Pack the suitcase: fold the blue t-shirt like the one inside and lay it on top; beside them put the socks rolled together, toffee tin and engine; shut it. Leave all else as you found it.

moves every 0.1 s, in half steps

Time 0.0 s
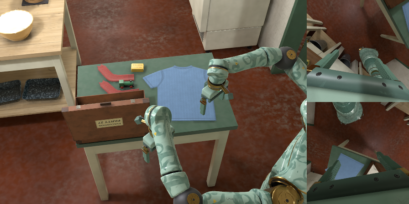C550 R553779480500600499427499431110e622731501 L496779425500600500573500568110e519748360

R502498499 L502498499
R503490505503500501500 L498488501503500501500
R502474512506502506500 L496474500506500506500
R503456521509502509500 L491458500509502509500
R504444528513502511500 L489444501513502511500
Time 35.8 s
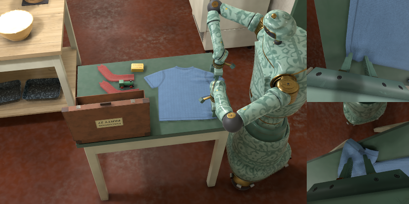C550 R585884616500600500499500400032e580793679 L574883551500600500500500600032e581810481

R500502504500500500507 L501502493498500501507
R500502504 L500502491
R500502504500500500507 L500502491499500498507
L501502490
R500502504 L501502490
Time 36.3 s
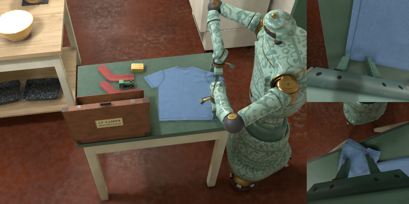C550 R585884617500600499499499400046e581793680 L574883549500600500500500600046e582810479

hold
hold
hold
R502480504503508501500 L499484498500506500500
R504462503503514501500 L499466498500514500500
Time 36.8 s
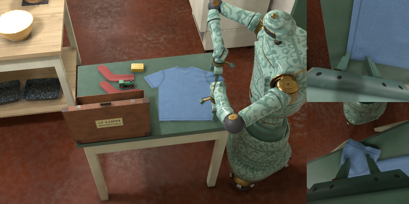C550 R585881618499600500496500400046e581792680 L574881548500600500503500600046e582809478

R503462501500518500500 L497464499501518502500
R504476503500520500500 L499476498498520501500
R501488502502522499500 L497486499498522501500
R502494499500522500497 L497494499500522500497
R504496498500524500500 L499498498500524500500
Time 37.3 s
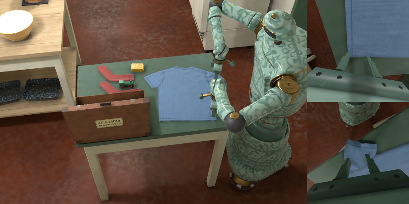C550 R586876618500600501476500403043e583790682 L573876548500600500523500597043e582806478

R503496501500526500500 L499498498500526500500
R501496502500528500500 L499496498500528500500
R503498501500528500500 L499496498500528500500
R502498499500528500500 L502496499500528500500
R502498499501528502497 L501498497500528500497
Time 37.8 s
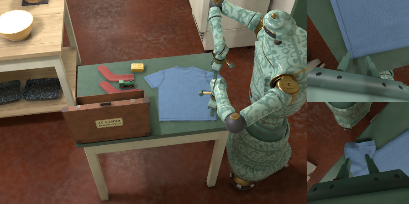C550 R586876618500600501452501412042e583792683 L573876547500600500548501588040e583807477

R503498501499530503500 L499498498500530500500
R503498501498530501500 L499498498500532500500
R503498501500532500500 L499498498500532500500
R502498499500532500497 L501498497500530500497
R502498499500530500500 L501498497500530500500
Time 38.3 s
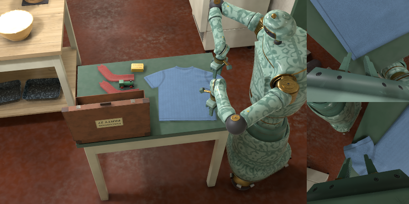C550 R586875618500600501429501430037e584794685 L573875547500600500571501571037e583808476

R503498501500530500500 L501498497500532500500
R503498501500532500500 L499500498500532500500
R502500499498532501497 L499500498500532500497
R502500499499530503500 L498498496500530500500
R503498501501530502500 L500498496500528500500
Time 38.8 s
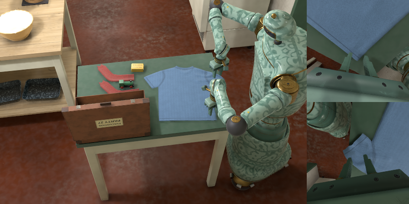C550 R587875618500600501411500454034e584797686 L572875546500600500588500547034e584809475

R503498501500528500500 L501500497500528500500
R502500499500528500500 L501500497500528500500
R503504501500526500500 L498502496500528500500
R503506501500526500497 L498506496500526500497
R504510500500524500500 L498510496500524500500
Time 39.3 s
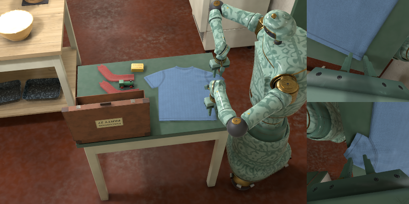C550 R587876618500600501402500478031e585799686 L572876545500600500597500523031e585811475

R503514501500524500500 L500512496500524500500
R503514501500522500500 L500516496500522500500
R503516501499520503500 L500516496500520500500
R503516501499518503500 L501516497500518500500
R503514501500516500500 L499514498500516500500
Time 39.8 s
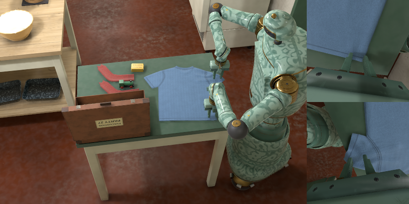C550 R588880618500600501400500497031e585804687 L572881544500600500600500504031e586814474

R502508499500510500500 L499508498500510500500
R500502500
hold
hold
hold
R499504498 L501504502
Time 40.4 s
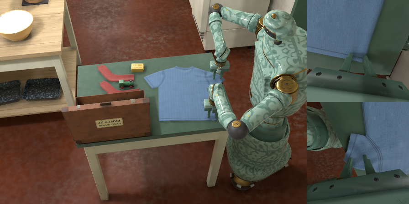C550 R588881618500600501400500500031e585805687 L571881544500600500600500501031e586815474

R498510496 L502510504
R495514496499500498500 L502512504
R495512496 L502510504
R498508496 L502508504
R499506498 L501508502
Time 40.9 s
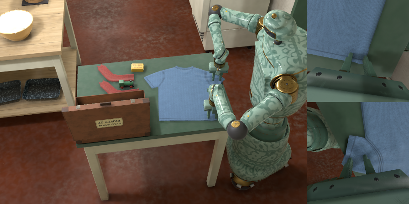C550 R587884618500600500400500500031e585807686 L572883545499600499600501501031e586817475

L501506502502502499500
hold
hold
R499504498 L503504501
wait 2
R499502498
R499502498500500500493 L501504502502500499493
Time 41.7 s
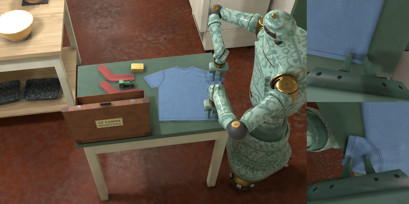C550 R587884618501600500400501500031e584807686 L572883545499600500600501500031e586817474

R497504499
R497504499498500501495 L498504501499500498492
R496504500 L498504501499500498500
R496504500500500500494 L497504499500500500495
R495504498 L496504500
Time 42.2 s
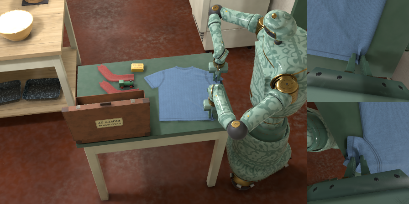C550 R586884617500600500400500500015e585807686 L571883545499600500600501500014e586817475

R496504500500500500495 L496504500500500500495
R494504501 L495504498
R494504501500500500497 L495504498500500500497
R493504499 L493506499
R496504500500500500495 L495504498500500500495
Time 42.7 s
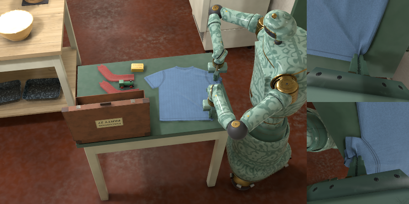C550 R585884617501600500400501500003e584807686 L570883545499600500600501500004e586817475

R494504501 L493504499
R493504499
R494504501501500502500
L497506499
hold
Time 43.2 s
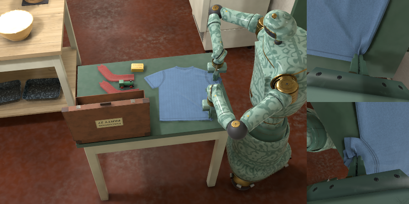C550 R584884617500600500400500500002e584806686 L569883545500600500600500500002e586817475

L497504499
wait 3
R497500499500500500500 L497502499
R496494500 L495500498499500498500
R493488499499500498500 L495498498501500497500
R491482500501500497500 L496494500501500497500
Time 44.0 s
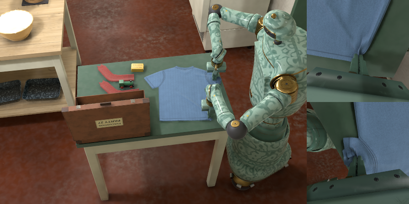C550 R583882617501600500400501500002e584806686 L568883545501600500600499500002e586816475

R488478500501500497500 L496492500500500496500
R486476499500500496500 L493490499500500496500
R482474501499500494500 L493488499501500493500
R478472501501500493500 L491486500500500491500
R472470499500500491500 L487488501500500491500
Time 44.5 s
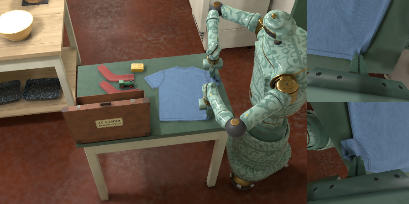C550 R578875617506600500400506500002e584802686 L566880545507600500600493500002e584814476

R465470499500500491500 L484488500500500488500
R462474501500500488500 L483488498499500487500
R457476501502500487500 L481488499499500485500
R452478499499500487500 L479490500500500484500
R449482498499500485500 L478490501501500481500
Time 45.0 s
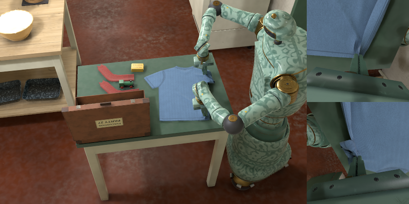C550 R566869617518598500402518500002e582797683 L561877544521598500598479500002e582812480

R445488500500500484500 L477492499501500481500
R445492500501500486500 L475494500499500482500
R445498500501500486500 L475498500499500482500
R447502499499500487500 L477500499499500482500
R452508499499500487500 L479502500499500482500
